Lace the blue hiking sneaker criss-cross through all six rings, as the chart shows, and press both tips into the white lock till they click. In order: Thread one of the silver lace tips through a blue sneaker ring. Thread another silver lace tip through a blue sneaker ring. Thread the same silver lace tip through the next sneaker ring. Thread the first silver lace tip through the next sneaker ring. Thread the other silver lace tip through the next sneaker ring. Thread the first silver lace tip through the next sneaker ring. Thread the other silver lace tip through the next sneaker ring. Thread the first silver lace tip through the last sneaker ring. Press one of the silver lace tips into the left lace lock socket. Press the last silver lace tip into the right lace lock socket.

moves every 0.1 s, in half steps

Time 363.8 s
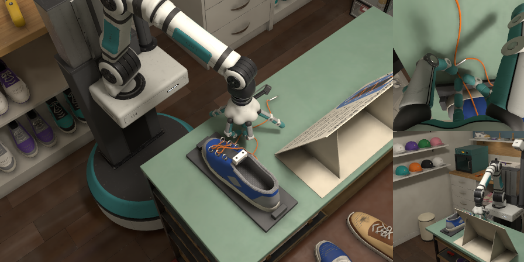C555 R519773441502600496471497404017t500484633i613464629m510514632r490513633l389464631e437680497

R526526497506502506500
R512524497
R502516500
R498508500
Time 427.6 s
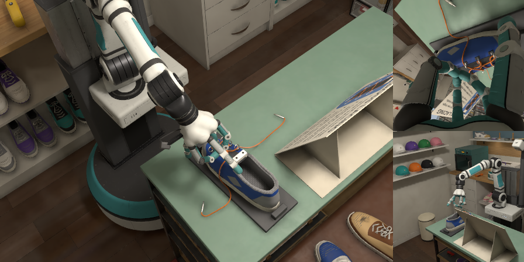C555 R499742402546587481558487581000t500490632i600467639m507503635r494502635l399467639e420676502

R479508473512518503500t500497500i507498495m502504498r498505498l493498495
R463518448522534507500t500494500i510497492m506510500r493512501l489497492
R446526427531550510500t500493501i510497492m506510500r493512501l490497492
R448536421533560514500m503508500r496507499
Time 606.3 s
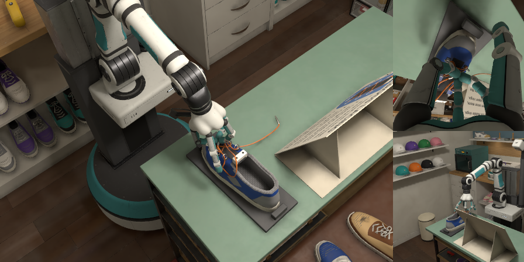C555 R499754420524597492592479533002t500493632i594470643m505505631r492509635l407470643e421676503

hold
hold
hold
hold
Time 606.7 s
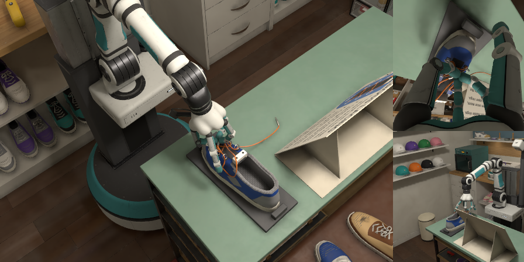C555 R499754420524597492592479533002t500493632i594470643m505505631r492509635l407470643e421676503

hold
hold
hold
hold
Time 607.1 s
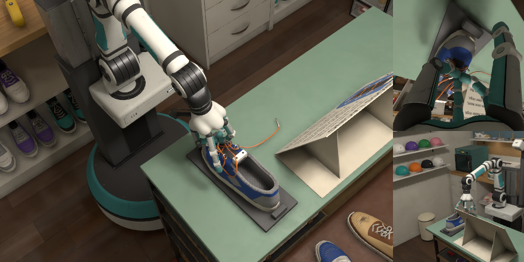C555 R499754420524597492592479533002t500493632i594470643m505505631r493509635l407470643e421676503

hold
hold
hold
hold
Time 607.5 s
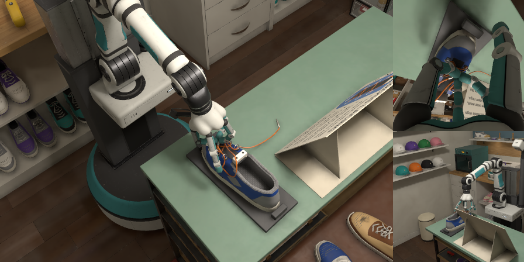C555 R499754420524597492592479533002t500493632i594470643m505505631r493509635l407470643e421676503

hold
hold
hold
hold
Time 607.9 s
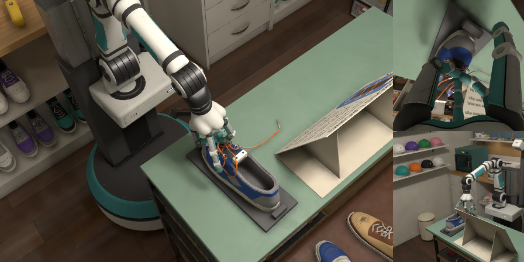C555 R499754420524597492592479533002t500493632i594470643m505505631r493509635l407470643e421676503

hold
hold
hold
hold
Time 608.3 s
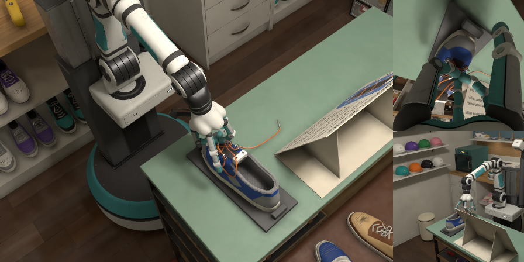C555 R499754420524597492592479533002t500493632i594470643m505505631r493509635l407470643e421676503

hold
hold
hold
hold
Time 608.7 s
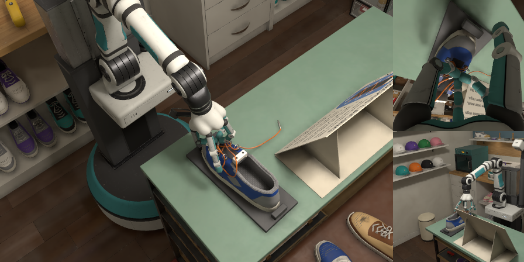C555 R499754420524597492592479533002t500493632i594470643m505505631r493509635l407470643e421676503

hold
hold
hold
hold
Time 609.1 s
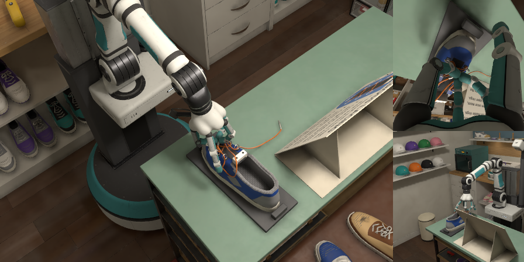C555 R499754420524597492592479533002t500493632i594470643m505505631r493509635l407470643e421676503

hold
hold
hold
hold
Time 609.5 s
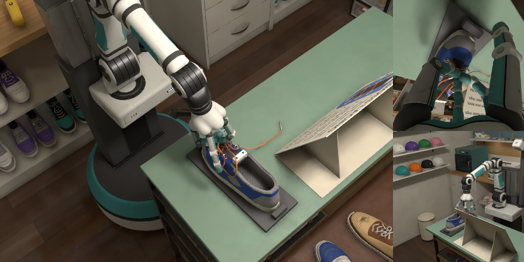C555 R499754420524597492592479533002t500493632i594470643m505505631r493509635l407470643e421676503

hold
hold
hold
hold
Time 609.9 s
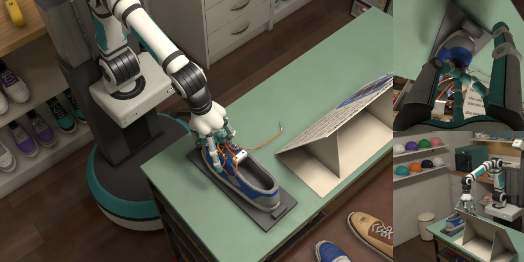C555 R499754420524597492592479533002t500493632i594470643m505505631r493509635l407470643e421676503

hold
hold
hold
hold
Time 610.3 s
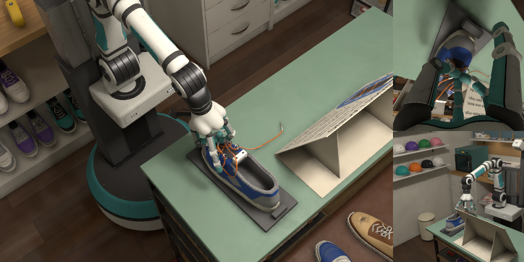C555 R499754420524597492592479533002t500493632i594470643m505505631r493509635l407470643e421676503

hold
hold
hold
hold
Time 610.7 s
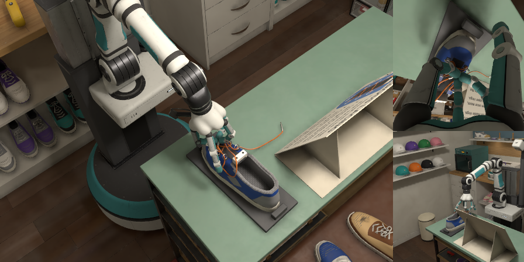C555 R499754420524597492592479533002t500493632i594470643m505505631r493509635l407470643e421676503

hold
hold
hold
hold
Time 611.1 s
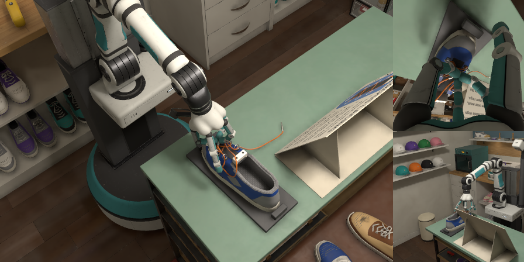C555 R499754420524597492592479533002t500493632i594470643m505505631r493509635l407470643e421676503

hold
hold
hold
hold
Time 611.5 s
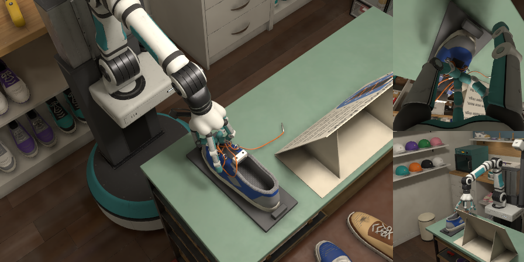C555 R499754420524597492592479533002t500493632i594470643m505505631r493509635l407470643e421676503

hold
hold
hold
hold
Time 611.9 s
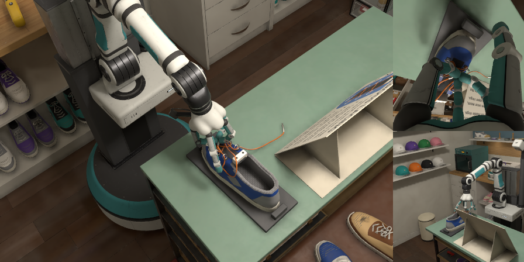C555 R499754420524597492592479533002t500493632i594470643m505505631r493509635l407470643e421676503

hold
hold
hold
hold
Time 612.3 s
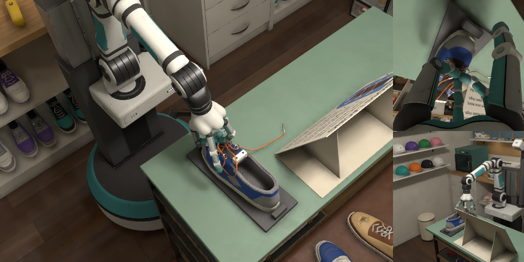C555 R499754420524597492592479533002t500493632i594470643m505505631r493509635l407470643e421676503

hold
hold
hold
hold
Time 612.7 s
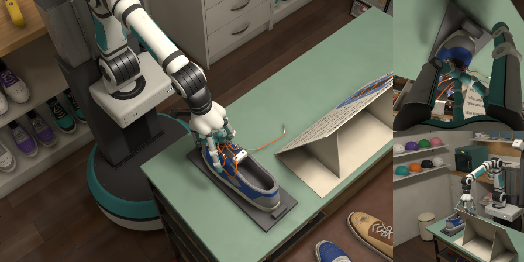C555 R499754420524597492592479533002t500493632i594470643m505505631r493509635l407470643e421676503

hold
hold
hold
hold
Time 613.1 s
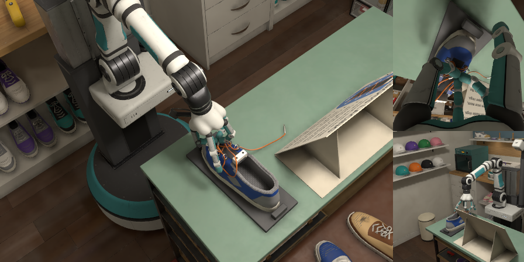C555 R499754420524597492592479533002t500493632i594470643m505505631r493509635l407470643e421676503

hold
hold
hold
hold
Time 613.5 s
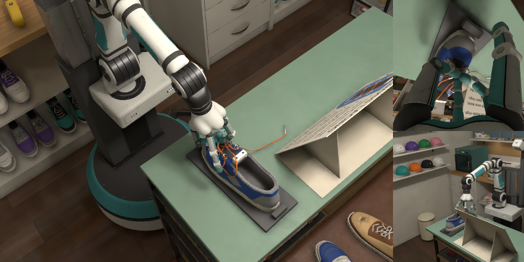C555 R499754420524597492592479533002t500493632i594470643m505505631r493509635l407470643e421676503

hold
hold
hold
hold
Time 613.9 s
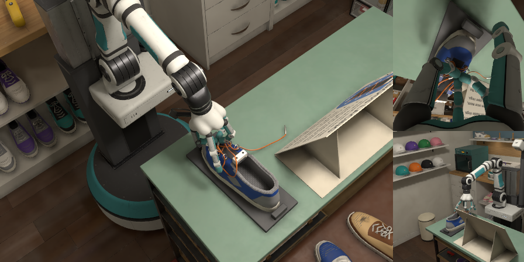C555 R499754420524597492592479533002t500493632i594470643m505505631r493509635l407470643e421676503

hold
hold
hold
hold
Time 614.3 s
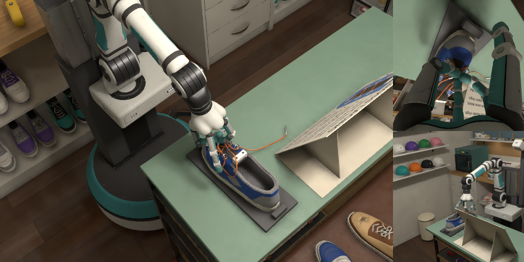C555 R499754420524597492592479533002t500493632i594470643m505505631r493509635l407470643e421676503

hold
hold
hold
hold
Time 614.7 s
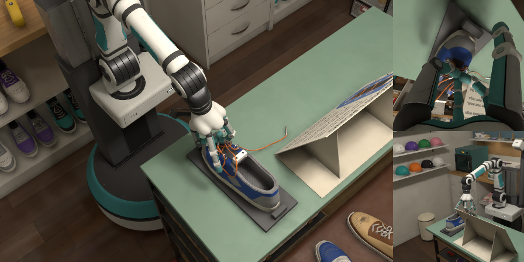C555 R499754420524597492592479533002t500493632i594470643m505505631r493509635l407470643e421676503

hold
hold
hold
hold
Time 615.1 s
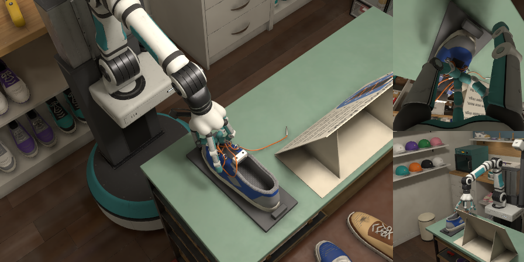C555 R499754420524597492592479533002t500493632i594470643m505505631r493509635l407470643e421676503

R492496502494492502500
R486494505488480503500
R478492507482468503500
R470490506476458503500
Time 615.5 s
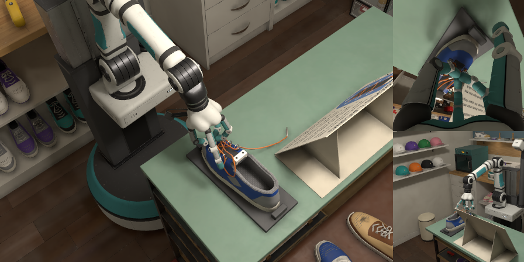C555 R496753420524596486585486551002t500493632i594470643m505505631r493509635l407470643e419676506

R460488502472448503500
R452488496470442506500
R449488489470446508500
R449488479470452510500
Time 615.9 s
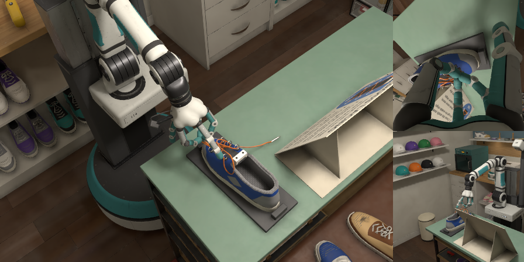C555 R487750419527593477560502580002t500493632i594470643m505505631r493509635l407470643e412676515

R452488470473460511500
R456488464473466513500
R456488458473470515500
R454490456475472515500
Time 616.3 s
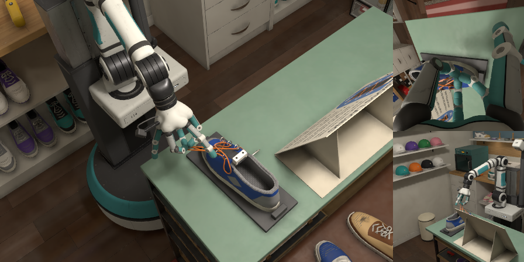C555 R477748411526590466535524591002t500493632i594470643m505505631r492509635l407470643e410676519

R456494458479476513500
R458496460483482513500
R464498462487486511500
R468502466490490509500
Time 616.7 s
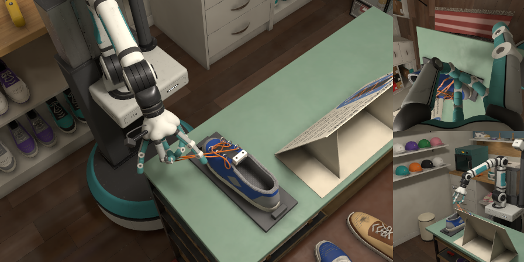C555 R468747402524587458517539590002t500493632i594470643m505505631r492509635l407470643e411676519

R475502475492492506500
R483500483494496504500
hold
hold
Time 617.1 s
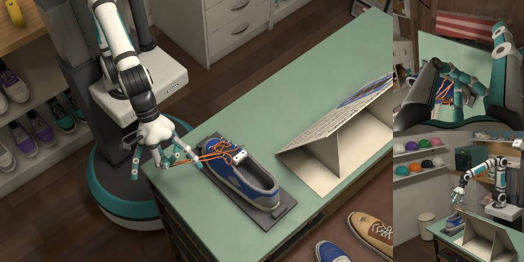C555 R465748398523587455512543589002t500493632i594470643m505505631r492509635l407470643e412676518

hold
hold
R498498500500498500500
hold
hold
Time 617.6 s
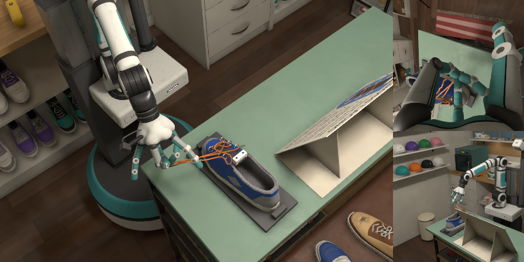C555 R465748398523587455512543589002t500493632i594470643m505505631r492509635l407470643e412676518

R498500500
hold
hold
hold
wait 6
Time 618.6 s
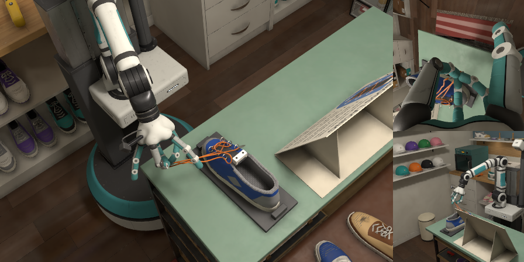C555 R465748398523587455512543589002t500493632i594470643m505505631r492509635l407470643e412676518

hold
hold
hold
hold
hold
